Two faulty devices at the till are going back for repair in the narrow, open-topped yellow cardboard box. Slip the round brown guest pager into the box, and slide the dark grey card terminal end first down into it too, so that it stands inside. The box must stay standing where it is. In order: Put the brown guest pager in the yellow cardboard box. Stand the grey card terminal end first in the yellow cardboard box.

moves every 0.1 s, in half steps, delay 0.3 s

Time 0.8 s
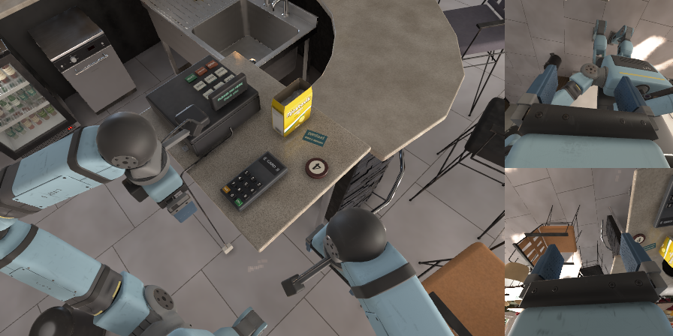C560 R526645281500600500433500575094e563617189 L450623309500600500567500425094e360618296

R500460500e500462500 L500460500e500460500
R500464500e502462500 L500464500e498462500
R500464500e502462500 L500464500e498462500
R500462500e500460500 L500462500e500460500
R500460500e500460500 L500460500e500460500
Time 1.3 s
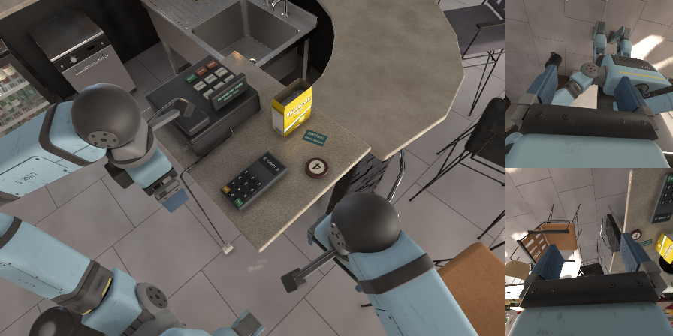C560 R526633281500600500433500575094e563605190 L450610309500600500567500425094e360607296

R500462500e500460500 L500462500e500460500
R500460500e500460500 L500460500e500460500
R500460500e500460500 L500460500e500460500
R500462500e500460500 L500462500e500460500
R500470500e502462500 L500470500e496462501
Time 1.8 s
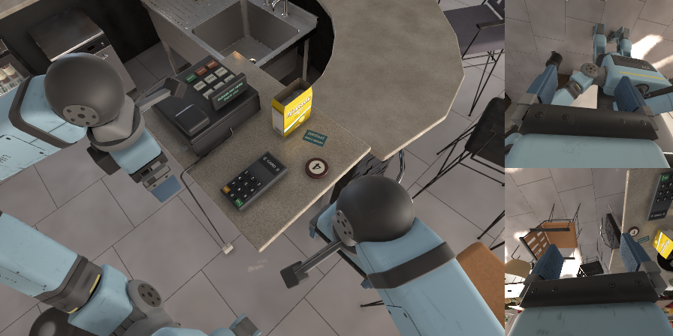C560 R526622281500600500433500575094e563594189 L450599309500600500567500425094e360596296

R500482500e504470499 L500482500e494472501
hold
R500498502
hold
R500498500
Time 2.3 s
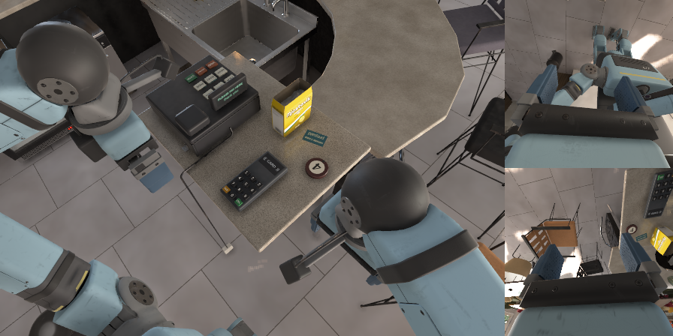C560 R526614281500600500433500575094e563584189 L450591309500600500567500425094e360585296

hold
hold
L500500500500498498500
L501502504495496493500
L502504510491492485500
L503506514486486478500e479518506
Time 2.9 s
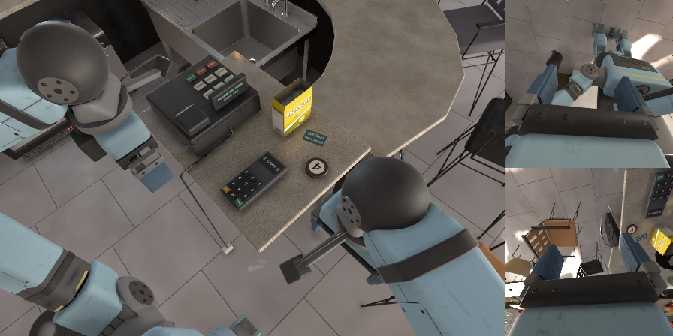C560 R526614281500600500433500575094e563584189 L450592309500600500567500425094e360585296

L505508515480482473500e472522503
L507508517475478468500e467530510
L510506520470474463500e462538516
L511500526463470458500e459546518
L512496532457466456500e455552521
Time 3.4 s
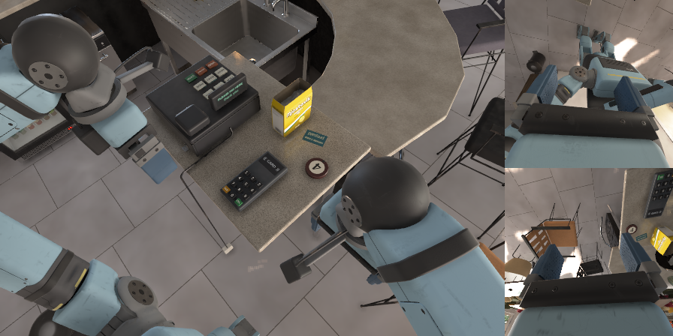C560 R526614281500600500433500575094e563584189 L451593312516598490573481434094e355589297

L512490538448464453500e456560525
L511484547439462451500e457566529
L511478557430460453500e459572530
L509476567422458454500e464576536
L508478582414460456500e467582539
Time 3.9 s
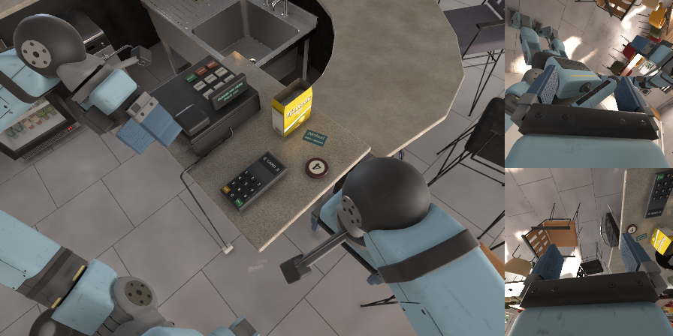C560 R526614281500600500433500575094e563584189 L455593320559574467569433474094e343603303

L505484597404462458500e474584542
L503494609399466461500e480588545
L505510619393470464500
L511530626388474469500
L516552625387478473500e506586550
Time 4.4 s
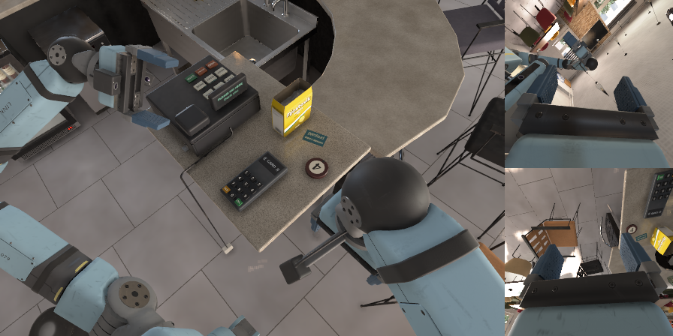C560 R526614281500600500433500575094e563584189 L457587341593508464530425559094e334624313

L526574621386482478500e514584552
L540596610385488484500e523576553
L551616594388490489500
L561630572393492495500
L569640550396494500500
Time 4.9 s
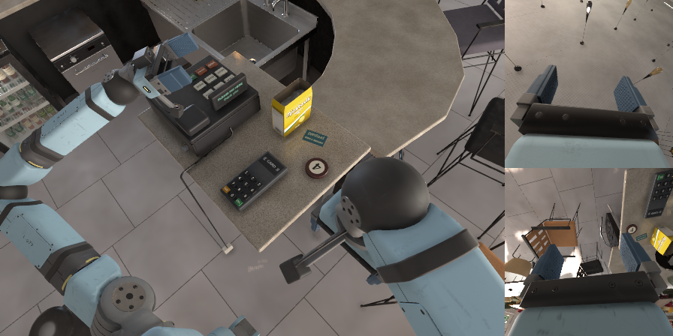C560 R526614281500600500433500575094e563584189 L461598375593464507500517599094e335648327

L571642527403494505500
L570642505410496509500
L564634485417496514500
Re500500502 L559626470426496517500e543528534
L552612461436498519500e541516531
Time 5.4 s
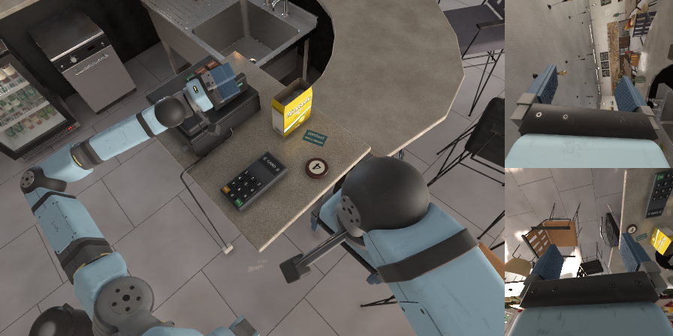C560 R526614281500600500433500575094e563584189 L478634393590489542495594535094e345664341

L548608452439498522500e541514531
L537590452451498520500e540514525
L525568460463498518500e530510519
L518552466471498516500e523504516
L511536473478498512500
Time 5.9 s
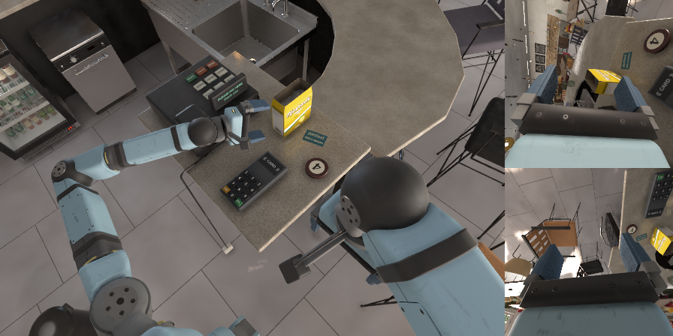C560 R526614281500600500433500575094e563584189 L494668384587532538480593468094e357671350

L507522482487500507500
L503510493
hold
hold
hold
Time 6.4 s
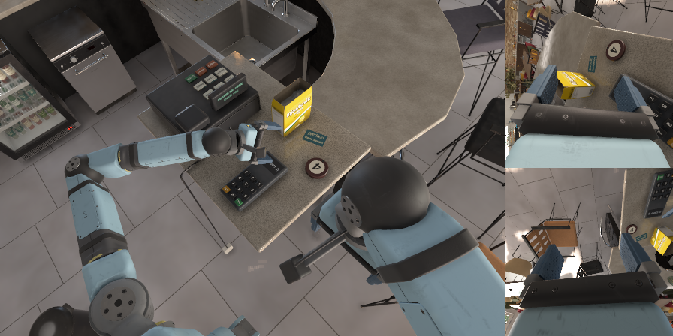C560 R526614281500600500433500575094e563584189 L499681376581551528470578446094e363673354

R500502500500500500460 L500500500500500502500
R499506504499504506460 L509506502498500509500
R498514509498508513460 L520514506494500513500
R499524515498514519467 L533524510492500522500
R498530521497518525500 L539530511489500529500
R498532521495518527500e525524513 L543530510490500533500
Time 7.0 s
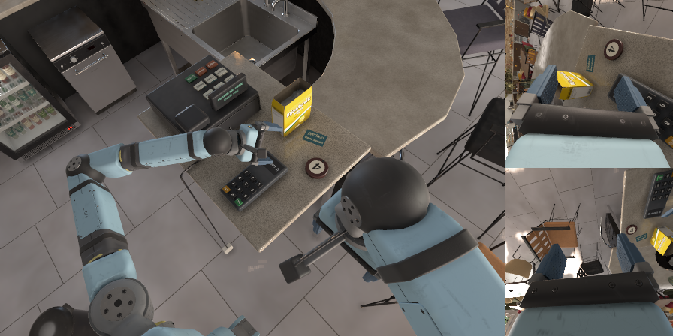C560 R526614281498600500434499575073e564584190 L499682376580554528467577445094e364673354

R496532521496520529500e525524513 L543530510489502535500
R494532520496522529500 L541530510489502535500
R496532519494522530500 L541530510489500535500
R496532521493520528500 L543530510488500533500
R496532523493520528500 L543532512488500533500
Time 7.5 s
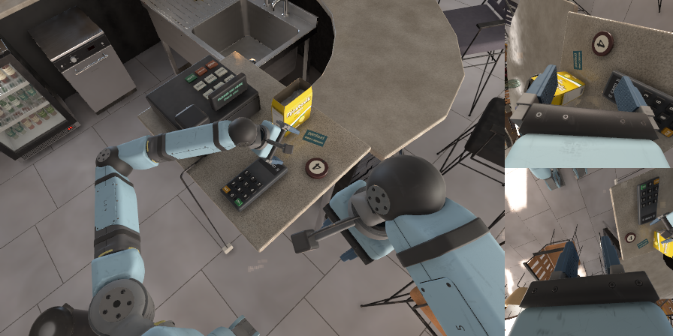C560 R525622286475597499449488585040e570590194 L510690379562576521448560439094e383677362

R496532521493522528500 L541532512490500534500
R496532519493522528500e525528505 L541536510490502534500
R496530519493522526500 L543550510490502533500
R496528519491522526500 L543568510490500531500
R498528521489522527500 L537586511491500526500
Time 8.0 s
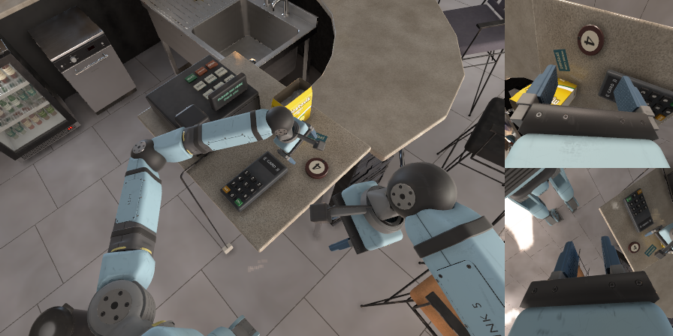C560 R523631292450586501472483595040e578600197 L521699382534594511432532434094e408677367

R498528523489522525500 L531596510494500522500e559522490
R496526521488522523500 L524594508497500515500
R495524517490520520500 L519584504498500511500
R496516511493514516500 L513564502498500509500
R499510506496508511500 L511540502499500504500
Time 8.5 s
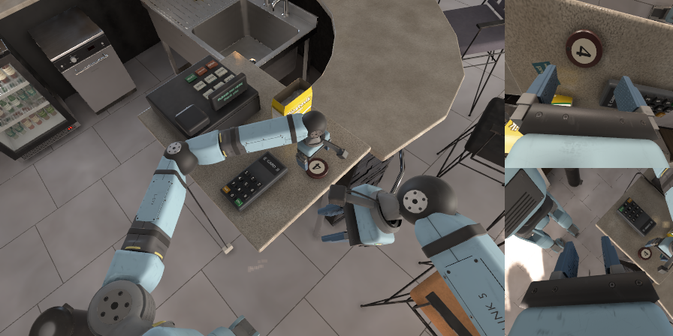C560 R523639298430571506497488599040e585608200 L532719385507600502426506433094e431681366

R499506504497504507500 L504520501500500502500
R498502502498502502500 L502506500
L500500500500500500500
hold
hold
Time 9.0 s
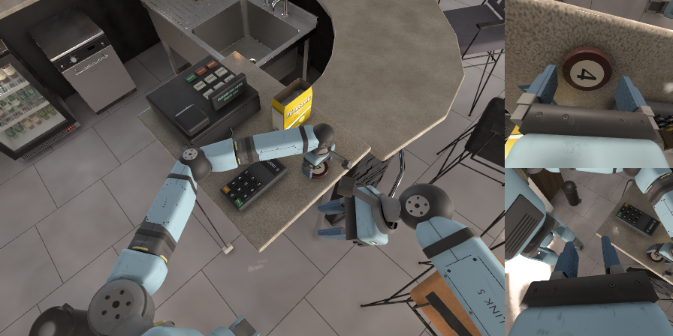C560 R522644301422562511510495599040e588614201 L536734385499600500426500433094e438687363

hold
R500504502499504504500 L500514502
R499508504495506507500 L499528504
R500510508494508509500e502506502 L498532502
R500512510494510509500 L500528500
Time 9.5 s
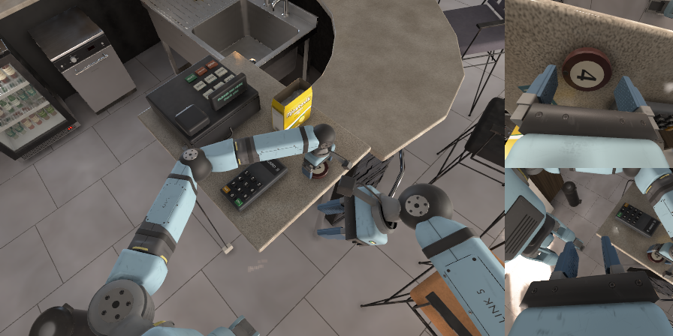C560 R522644301422562511511496599040e588614201 L536735385499600500426500433094e438687363

R500510508495508507500 L500516500
R501506504497506507500
R500504502
hold
R498500500498500500500
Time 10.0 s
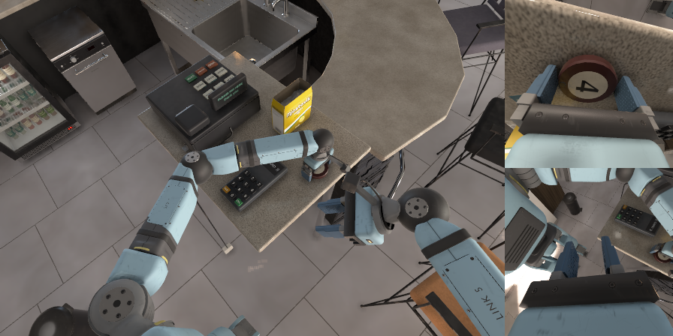C560 R522646303418556514518502598040e589616201 L536741386499600500426500433094e439690363

hold
R500500500
hold
L500500500500500500466
L500500500
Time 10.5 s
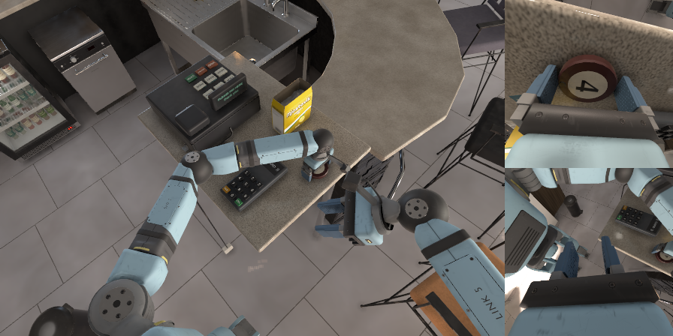C560 R522647304418555515519503598040e590617202 L536741386499600500426500433094e439690363

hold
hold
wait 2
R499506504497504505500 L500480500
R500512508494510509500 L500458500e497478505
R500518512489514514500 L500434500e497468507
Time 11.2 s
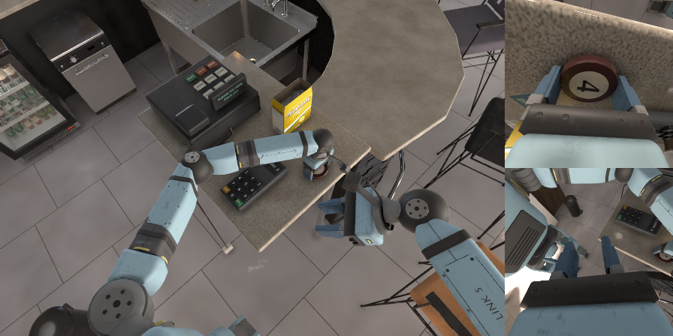C560 R522647304418555515519503598040e590617201 L536741386499600500426500433081e439690363

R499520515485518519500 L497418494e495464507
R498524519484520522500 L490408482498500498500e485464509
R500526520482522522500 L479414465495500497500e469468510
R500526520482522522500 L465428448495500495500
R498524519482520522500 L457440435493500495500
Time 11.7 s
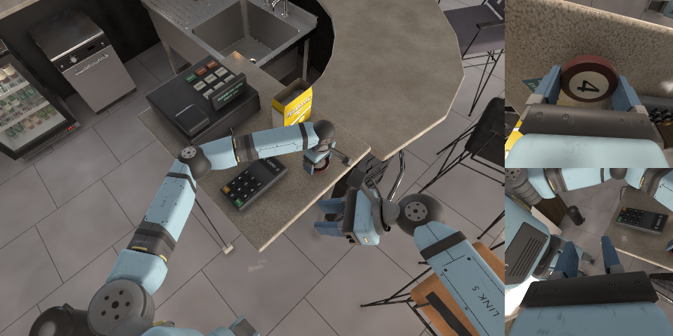C560 R522650306414547519529514595040e592621202 L535728385500600500426500433081e438684364

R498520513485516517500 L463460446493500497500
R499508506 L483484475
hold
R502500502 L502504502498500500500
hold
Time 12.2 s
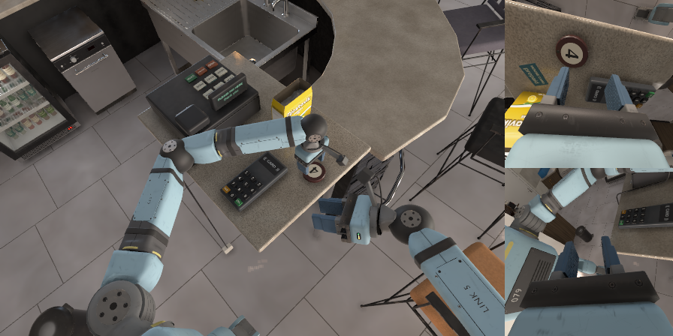C560 R521657311410533529541536584040e595629204 L527709372504600496426500433060e426678367

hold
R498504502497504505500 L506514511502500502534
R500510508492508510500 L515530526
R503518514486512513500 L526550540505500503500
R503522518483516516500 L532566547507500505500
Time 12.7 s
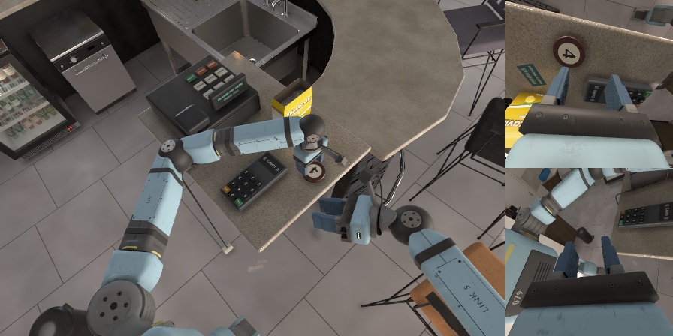C560 R522657312410533530541536584040e595629204 L526709372504600495426499433060e426678367

R502522518483518518500 L524578538
R501520514485516517500 L512580520502500502500
R498516511488512513500 L504562507502500502500
R497510507491508508500 L500540502
R498504502495504505500 L500520500
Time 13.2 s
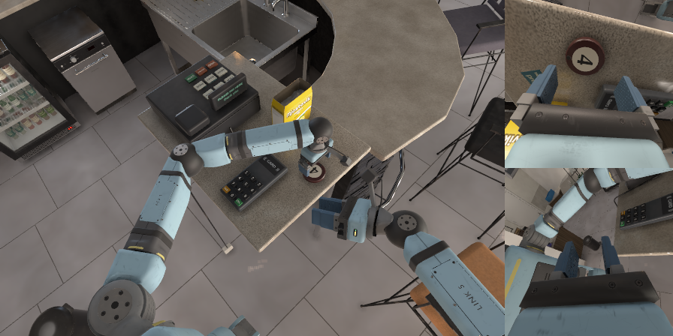C560 R522662315411525537545552573040e597634205 L533724381501600499426500433094e434683365

R500502500 L500508500
L500502500e496494501
hold
hold
hold
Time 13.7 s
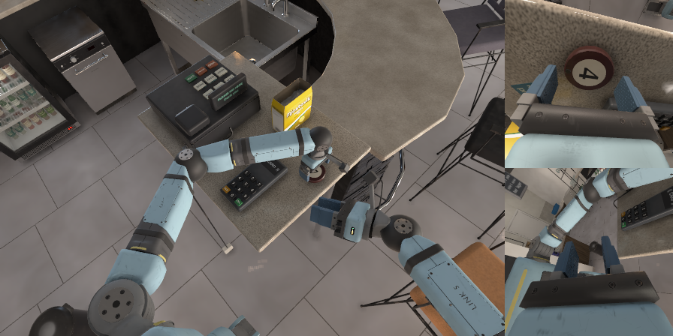C560 R522664317412521542545560566040e598637206 L533734382500600500426500433094e435688364

R501504504496504503500 L500514500
R501506506493506505500 L500528498
R502510508491506508500 L500534498
R500512508492508510500 L500528500
R499510506493508507500 L500516502
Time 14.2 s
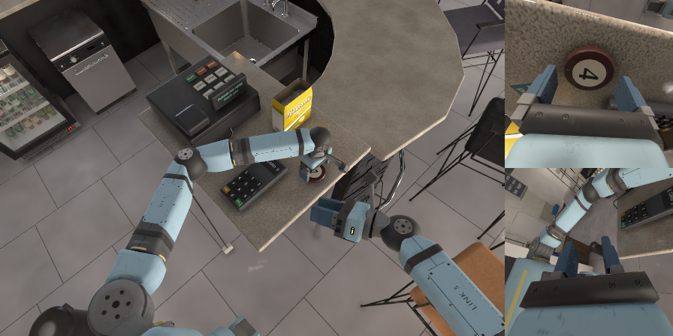C560 R522665317412521542546561564040e598637206 L533735382500600500426500433094e435687364

R501506504495506505500
Re498498502 L500500498
hold
R500500502
R500502502
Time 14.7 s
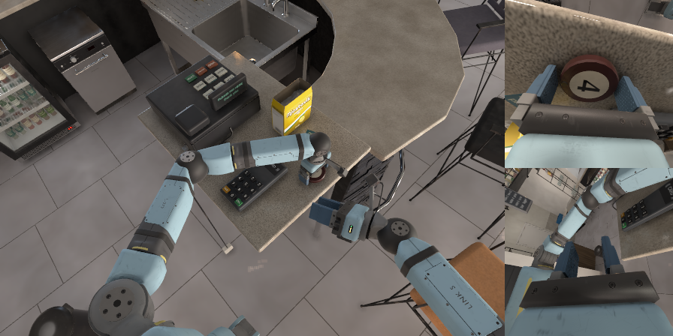C560 R522667319413518547545569557040e598640206 L533741382500600500426500433094e435690363

hold
hold
L500500500500500500466
hold
hold
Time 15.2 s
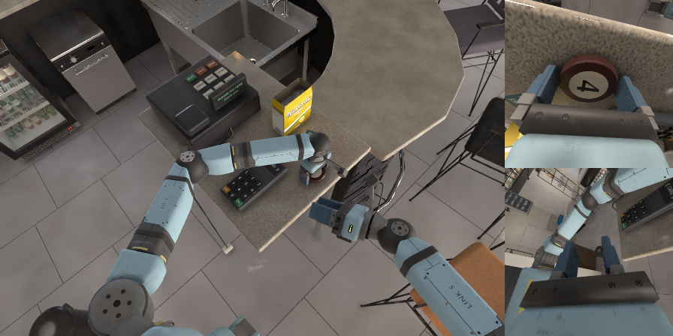C560 R522667319413518547545569557040e598640206 L533741382500600500426500433094e435690363

hold
hold
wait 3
R501504504495504505500 L500482500
R500510508490508510500 L500460500
R500518512484512513500 L500436500
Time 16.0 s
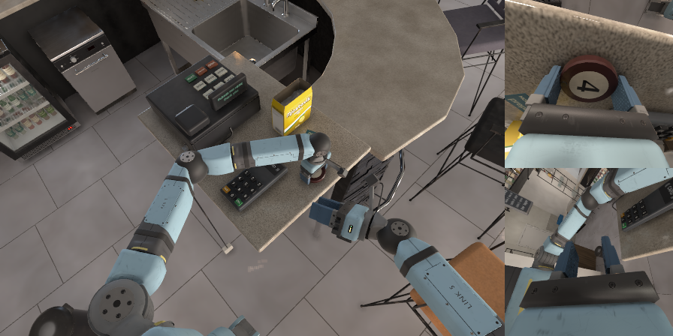C560 R522667319413518547545569557040e598640206 L533741382500600500426500433081e435690363

R501522514481516516500 L497420496
R501524516479518518500 L491414485500500498500e487462509
R501524516477518519500 L482414473497500496500e473464509
R499526516477518519500 L471424455495500497500e465472509
R500526518477518519500 L462436442493500495500
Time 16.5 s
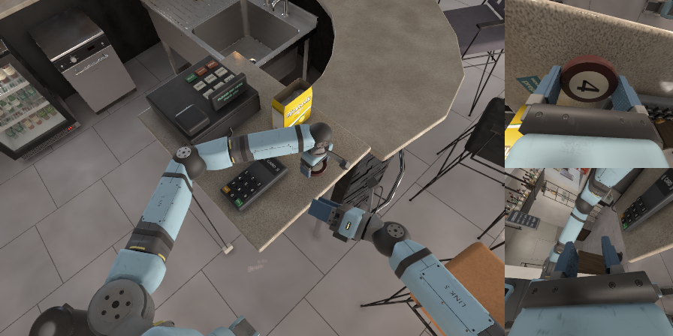C560 R522672322417514554541581542040e598643207 L532726381500600500426500433081e434685364

R502526518475518519500 L457444435491502494500
R503526518475518519500 L456448431491502494500
R502526518477518517500 L456448431491500494500
R502526518477516517500 L456448433491500496500
R501524516477516517500 L459452437493500495500
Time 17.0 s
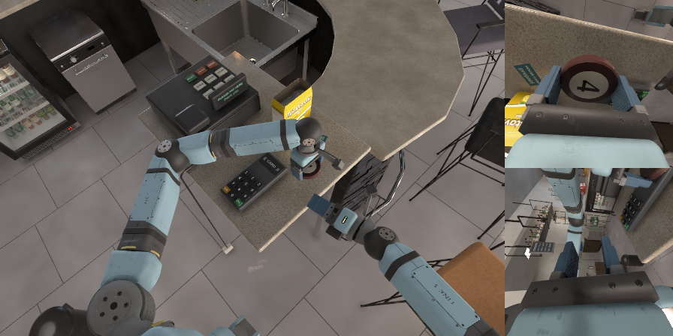C560 R523679328425513565530594515040e599648209 L523707367505600495425501434081e423678367

R501522514479516516500 L465460444493500495500e465486501
R500518510484512511500 L473470456493500497500
R500512508489508506500 L482478471495500497500
R491508518 L491488487
R477508529498500502500 L497498496
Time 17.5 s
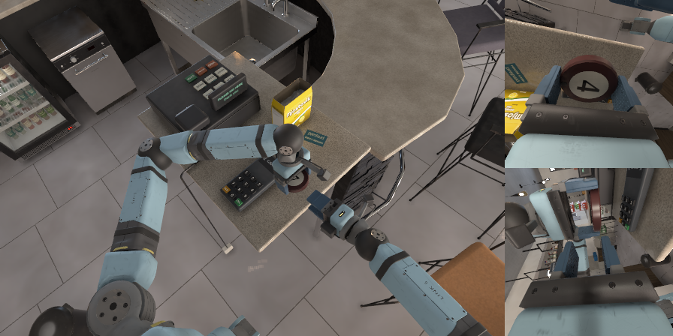C560 R523686332433516573514599491040e598652212 L512694350511599488425500433081e412676367

R463510540
R458512545
R465510539
R475506527e477502527
R488502513
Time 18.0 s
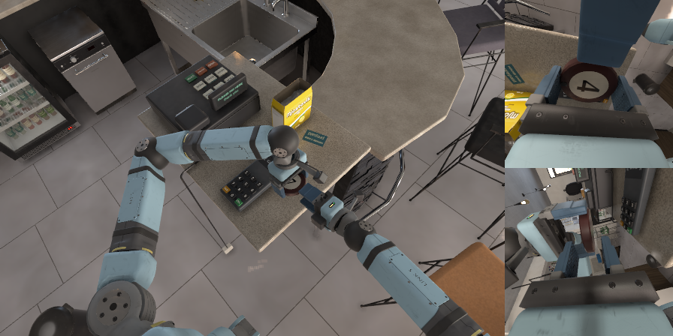C560 R517689340434517573511598487040e593654219 L510692347512598487425500433081e410675367

hold
hold
hold
hold
R500500500500500500460
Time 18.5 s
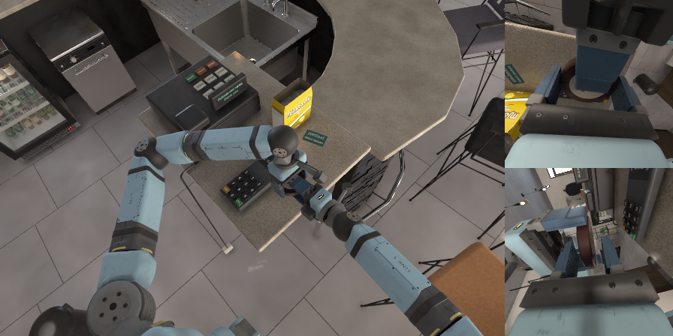C560 R512690345434517573511598487040e588655226 L510692347512598487425500433081e410675367

hold
hold
hold
hold
hold
hold
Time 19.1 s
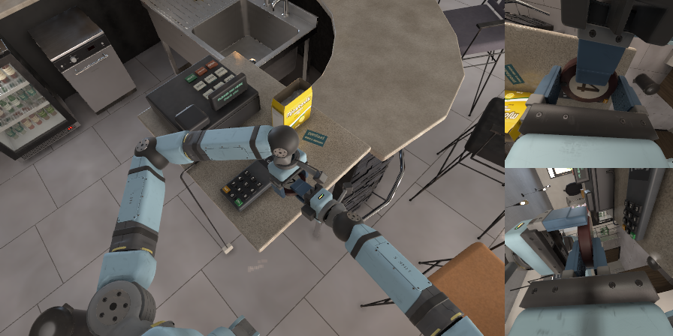C560 R512690345434517573511599487015e588655226 L510692347512598487425500433081e410675367

hold
L500498500500500500513
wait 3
R500500498502500500500
L500500500497500496500
R500500500505500503500 L500500500493500493500
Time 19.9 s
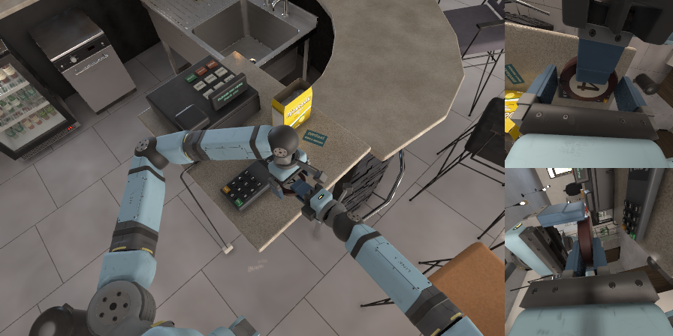C560 R513690345434517573511598487015e588655226 L510692347512598487425500433094e410675367

R498500500507500507500 L500500498487500488500
R498502500508500509500 L504500497482500483500
R500502500510500510500 L504500497478500480500
R500502500513500512500 L502496498475500478500
R500502500515500513500 L502496498473500477500
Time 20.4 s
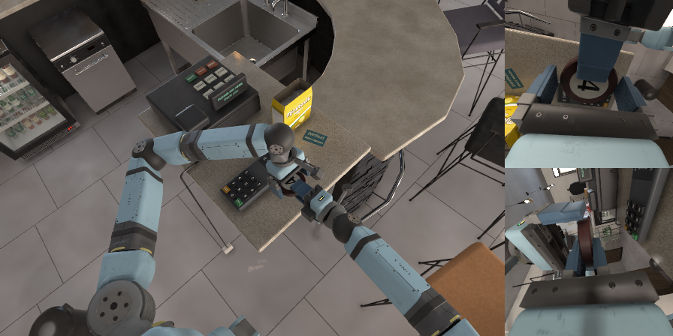C560 R512690345434512574508599491015e589660225 L510692347519596480425501433094e407676367

R502502500515500513500 L502498498473500477500
R502502500513500512500 L503498495473500475500
R500500500513500512500 L502496498473500475500
R498502500515500513500 L500496498473500477500e472516491
R498504500515500513500 L500496498473500477500
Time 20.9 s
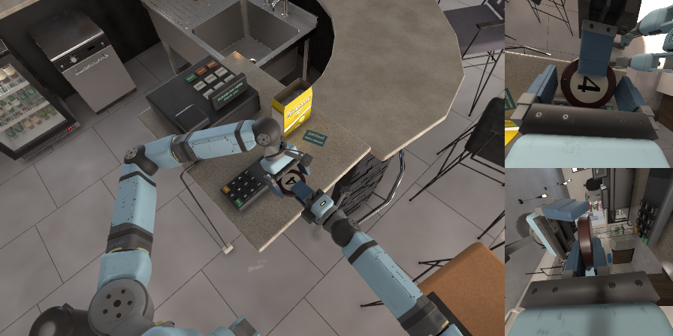C560 R512691345433496574497600503015e591679223 L511691346538582458425500433094e399682365

R500502500513500512500 L502494500473500475500
R500502500513500512500 L502494500475500474500
R500502500513500512500 L500496500475500476500
R500502500513500512500 L498496500476500480500
R500502500510500508500 L500496500480500483500
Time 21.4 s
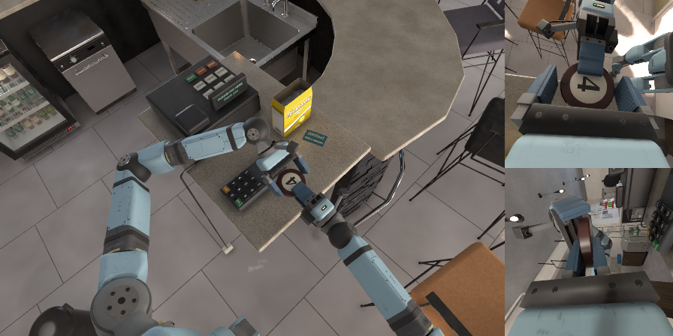C560 R512691345435479573486598516015e588695222 L511689346555557439425500433094e391688363

R500500500507502507500 L500498500487500486500
R500500500505500505500 L500498500492500491500e493504497
L500498500495500495500
hold
hold
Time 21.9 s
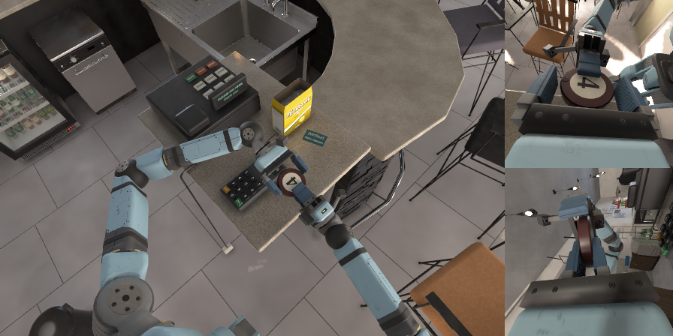C560 R512692345437467570478594525015e583706221 L511688346562536431425500433094e387694360

hold
L500500500500500500466
hold
hold
hold
hold
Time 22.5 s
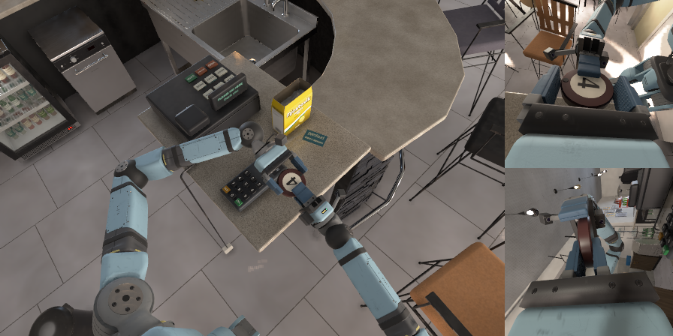C560 R512692345437466570477594525015e583707221 L511688346563534430425500433082e386694360

hold
R498500500500500500519
hold
hold
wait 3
R513506485500500500526 L487494515503500504500
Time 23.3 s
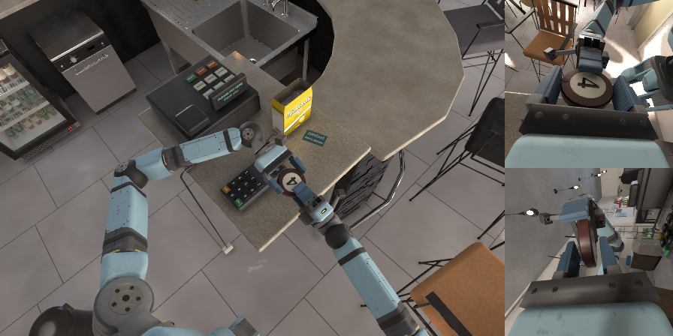C560 R512692345437466570477594525034e583707221 L511688346563534430425500433081e386694360

R527514470 L472488532509500506500
R538526456500502500500e532512453 L468482553516498511500
R542538445498506498500 L471480569523498516500
R534558444493512495500 L489488578527498521500
R521574451486518493500 L507496578529496523500
R508584458482524491500 L515498579531496521500e546472517
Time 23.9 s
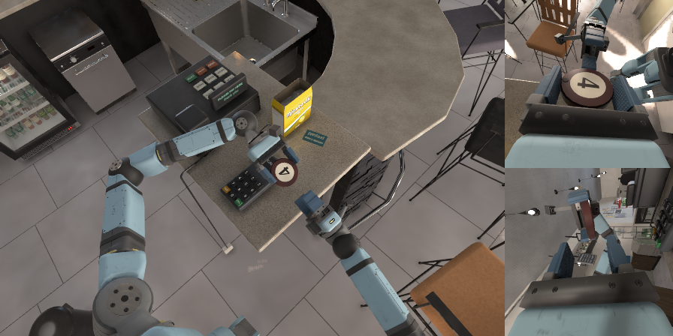C560 R519696337438467571478594525060e587709215 L505685355561544434426502433081e384690360

R502586459482526489500 L513498579531496521500
R498586460482526489500 L511496579531496522500
R498584460482526489500 L513496579533498522500
R501580463484524491500 L515496579532498520500
R502572467486522491500 L514498581531496521500
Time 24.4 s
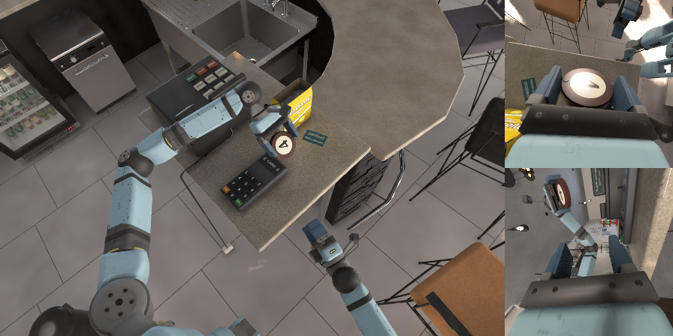C560 R522718324452483586490599514060e587728195 L507684378551572452427506432081e394683364

R499554476488516492500 L514496581531496522500
R499536484491512496500 L513496579531496522500
R500518492 L514496581532498520500
L513496585532498520500e558462503
L512500593531496521500e561462500
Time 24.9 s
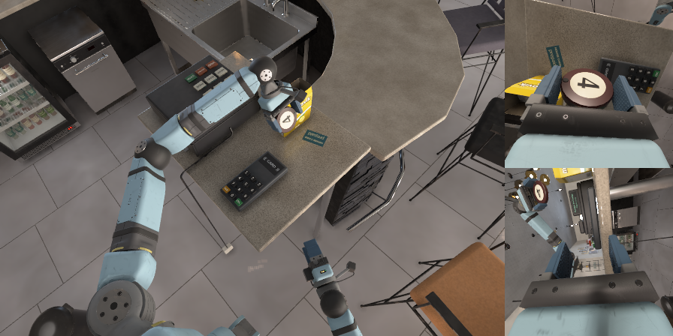C560 R522737315470499595500600501060e570751179 L511683400535591477427511433081e409676367

L510504602531496521500e566464495
L508508602528498519500
L506510595523498514500
L504508571516498509500
L503504546512500508500
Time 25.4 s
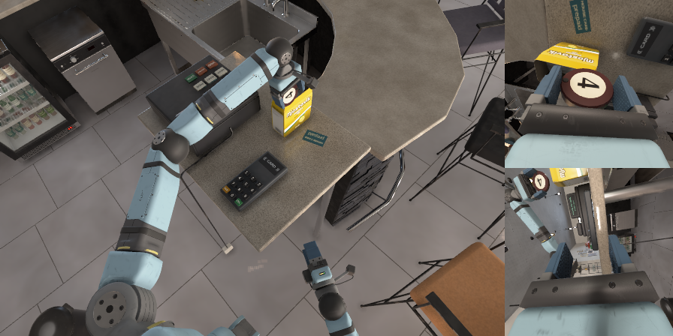C560 R522738315471500596500600500060e567754177 L513683426516599505426515434081e426666367

L503502524
L504500507504500501500
L500500502
hold
hold
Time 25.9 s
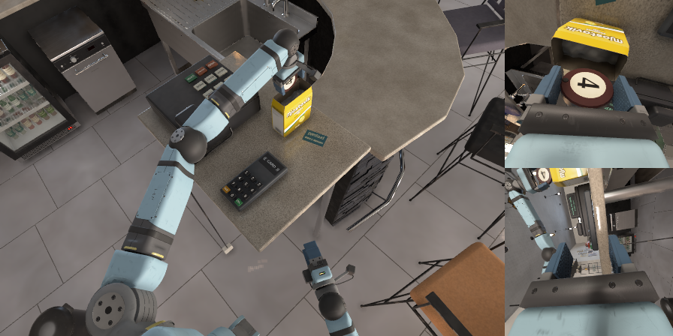C560 R522738315471500596500600500060e567754177 L514685440509598515426517435081e440662364

hold
L503516504
L502536508
L502550510
L504556511
L506556511
